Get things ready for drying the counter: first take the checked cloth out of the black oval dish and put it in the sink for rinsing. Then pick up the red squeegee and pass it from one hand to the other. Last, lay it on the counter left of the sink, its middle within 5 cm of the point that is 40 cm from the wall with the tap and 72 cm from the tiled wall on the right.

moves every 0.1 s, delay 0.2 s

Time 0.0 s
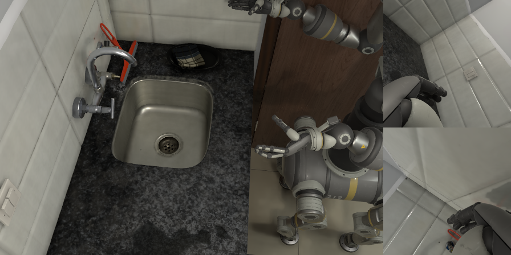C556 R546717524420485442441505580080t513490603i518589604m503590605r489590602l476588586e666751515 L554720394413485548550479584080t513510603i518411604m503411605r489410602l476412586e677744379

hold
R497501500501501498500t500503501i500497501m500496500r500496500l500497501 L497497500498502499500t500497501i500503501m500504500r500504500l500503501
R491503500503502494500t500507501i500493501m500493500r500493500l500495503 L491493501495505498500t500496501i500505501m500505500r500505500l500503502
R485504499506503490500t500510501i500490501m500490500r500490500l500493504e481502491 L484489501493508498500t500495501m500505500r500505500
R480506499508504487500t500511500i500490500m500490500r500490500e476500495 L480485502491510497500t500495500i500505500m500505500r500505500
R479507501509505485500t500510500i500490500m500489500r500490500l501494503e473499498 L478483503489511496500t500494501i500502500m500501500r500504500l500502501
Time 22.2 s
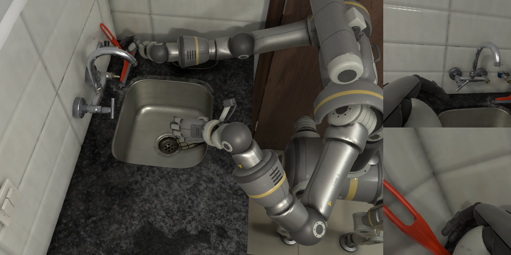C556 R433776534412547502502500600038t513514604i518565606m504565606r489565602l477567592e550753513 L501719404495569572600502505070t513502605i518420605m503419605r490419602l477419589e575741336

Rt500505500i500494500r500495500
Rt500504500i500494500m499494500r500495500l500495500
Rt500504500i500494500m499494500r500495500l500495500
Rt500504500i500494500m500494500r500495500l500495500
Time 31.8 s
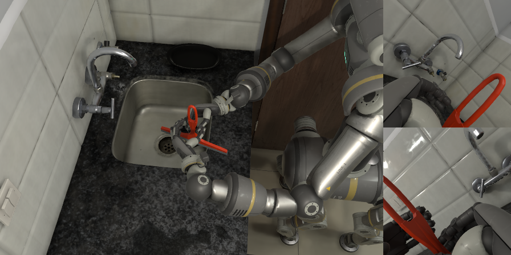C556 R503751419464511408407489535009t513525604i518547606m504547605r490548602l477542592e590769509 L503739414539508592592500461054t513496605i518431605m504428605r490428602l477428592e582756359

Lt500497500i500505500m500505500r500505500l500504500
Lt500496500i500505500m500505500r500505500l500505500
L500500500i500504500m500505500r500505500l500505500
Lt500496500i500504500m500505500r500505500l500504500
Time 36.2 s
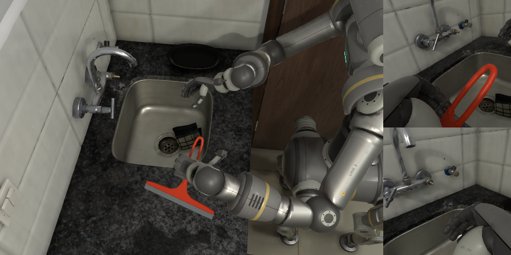C556 R500752449442571460446504584044t513511604i518568605m503567605r489568602l477569592e577757506 L502760390517592536587503451021t514478604i517442605m503445605r489448602l477447592e587741343

L500512491484501508500
L501513492484501508500
L501515492484501508500
L500519492484501508500
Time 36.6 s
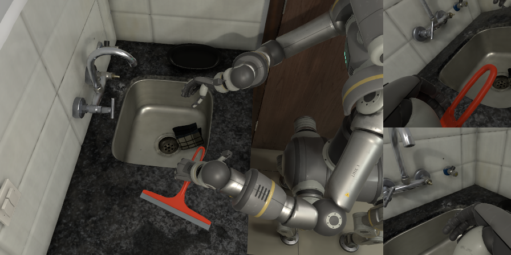C556 R500752449441571460447503585044t513511604i518568605m503567605r489568602l477569592e577757506 L502766386505599512586502449021t514477604i517442605m503445605r489448602l477447592e590740341

L500525492485501508500t498479493m501510496
L501536494489501506500
L501544496493501503500
L500542498496501502500
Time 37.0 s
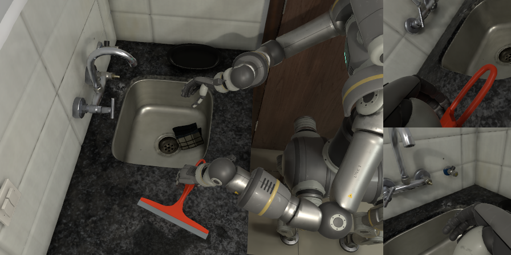C556 R500752449441571460447503585044t513511604i518568605m503567605r489568602l477569592e577757506 L501777382494599491585501447021t513478604i517443605m504445605r489448602l477447592e593742340

L500533500
L500521500
L500512500
L500505500
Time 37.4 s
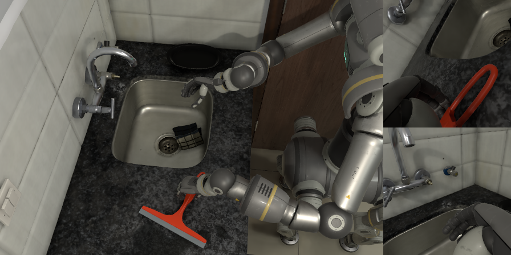C556 R500752449441571460447503585044t513511604i518568605m503567605r489568602l477569592e577757506 L501792381492599488584500446021t513478604i517443605m504445605r489448602l477447592e595747342

Lt497481494i500509498
Lt497485496i500507499m500508497r501502500
hold
Lt498488497i500505499m500506498
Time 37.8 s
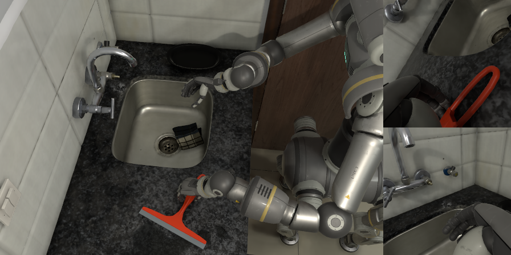C556 R500752449441571460447503585044t513511604i518568605m503567605r489568602l477569592e577757506 L501793381492599488584501446021t512478604i517443605m504446605r489448602l477447592e595747342

L501498500t500496499i500501499m500502499r500501500
L502497500t501500500i500499500m500499500r499500500
L502497500r499499499l500499500
L501498501t501500500i500499500m500499500r500498499l500498500
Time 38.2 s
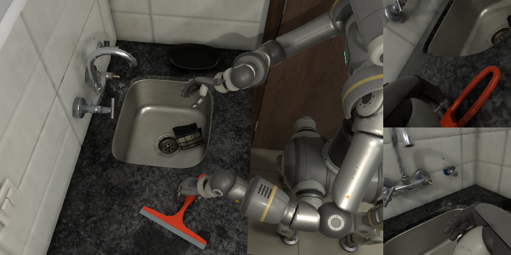C556 R500752449441571460447503585044t513511604i518568605m503567605r489568602l477569592e577757506 L502793381492599488584500446024t512480605i517442605m504445605r489448603l477447592e596747342

L500498501i500499500m500499500l500498500
L500496500500500501500t500502500i500497500m500497500r500496500l500496500
L500486500t499507499i500493500m500492500r500492500l500492500
L501475499500500501500t500509500i500490500m500490500r500489500l500487500e499487492
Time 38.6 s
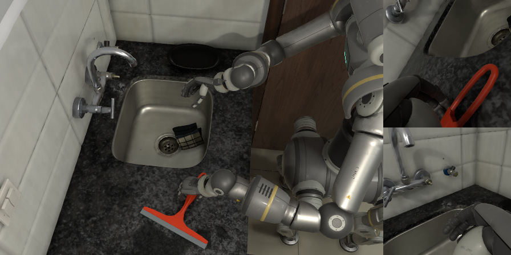C556 R500752449441571460447503585044t513511604i518568605m503567605r489568602l477569592e577757506 L502791381492599488585501447026t513481605i517440605m504443605r489445602l477445592e596747341

L503464496500500505500t500509500i500490500m500490500r500489500l500488500
R500500500 L506459494501500509500t500505500i500495500r500491500
L509461492502500512500i500499500l500495500
L509466490502500515500i500501500
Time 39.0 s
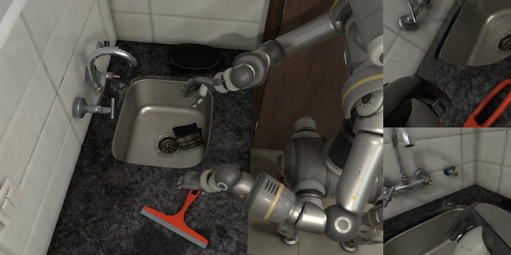C556 R500752449441571460447503585044t513511604i518568605m503567605r489568602l477569592e577757506 L503777380484598489584508447047t513490605i518429605m504432606r489432602l477431592e598739336

L509469490502500515500
L509471491502500514500
L507477493501500512500
L505484495501500509500
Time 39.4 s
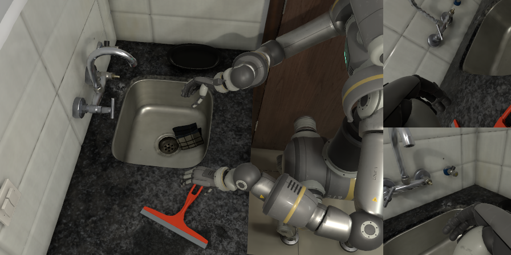C556 R500752449441571460447503585044t513511604i518568605m503567605r489568602l477569592e577757506 L506762375463592492580528447048t512491604i518430605m504431606r489430602l477428592e609727327

L502491497
L501497499500500501500
hold
hold
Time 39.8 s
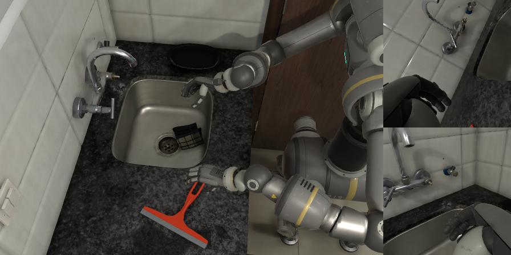C556 R500752449441571460447503585044t513511604i518568605m503567605r489568602l477569592e577757506 L507758374455589493578535447048t512491604i518430605m504431606r489430602l477428592e612722325

hold
hold
hold
hold
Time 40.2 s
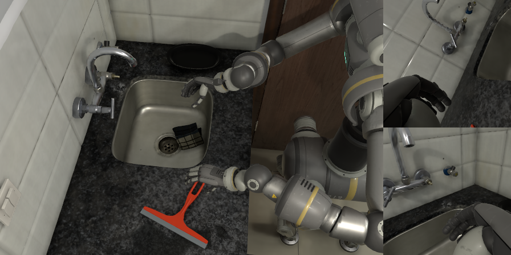C556 R500752449441571460447503585044t513511604i518568605m503567605r489568602l477569592e577757506 L508758374455589492578535447048t512491604i518430605m504431606r489430602l477428592e612722325

hold
hold
hold
hold
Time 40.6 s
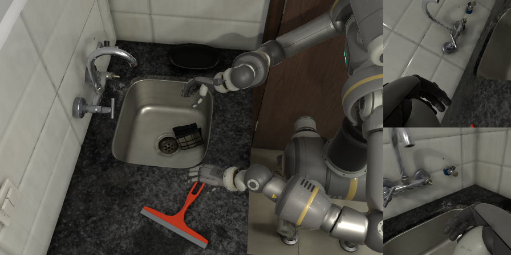C556 R500752449441571460447503585044t513511604i518568605m503567605r489568602l477569592e577757506 L508758374455589492578534447048t512491604i518430605m504431606r489430602l477428592e612722325

hold
hold
hold
hold
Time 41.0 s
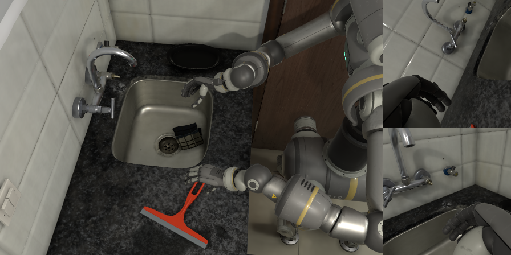C556 R500752449441571460447503585044t513511604i518568605m503567605r489568602l477569592e577757506 L508758374455589492578534447048t512491604i518430605m504431606r489430602l477428592e612722325

hold
hold
hold
hold
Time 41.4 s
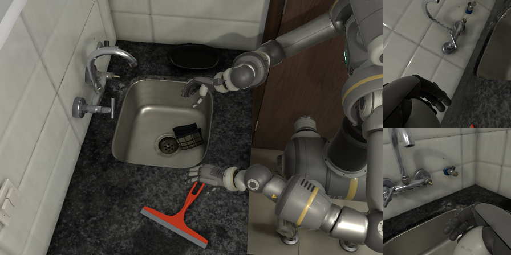C556 R500752449441571460447503585044t513511604i518568605m503567605r489568602l477569592e577757506 L508758374455589492578534447048t512491604i518430605m504431606r489430602l477428592e612722325

done
